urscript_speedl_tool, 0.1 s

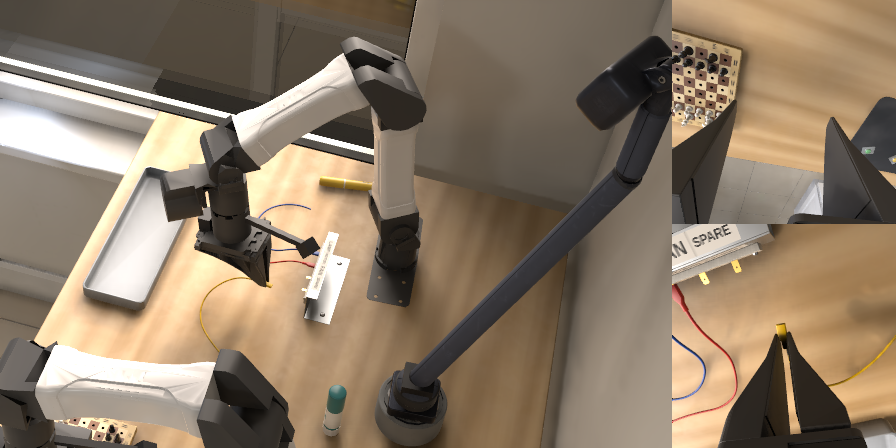R 28 1333 1093, 12 99 -7, -36 -2 -93, 7. L -191 1268 670, -2 100 -2, -17 -2 -99, 75. Camera 1382, 8 74 67, 99 -10 0

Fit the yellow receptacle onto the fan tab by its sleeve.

speedl(in_tool([0.074, -0.124, 0.037, 0.10, 0.15, -0.30]), a=5) # right
rq_move(255) # right
speedl(in_tool([0.000, 0.000, 0.000, 0.00, 0.00, 0.00]), a=5) # left
rq_move(0) # left
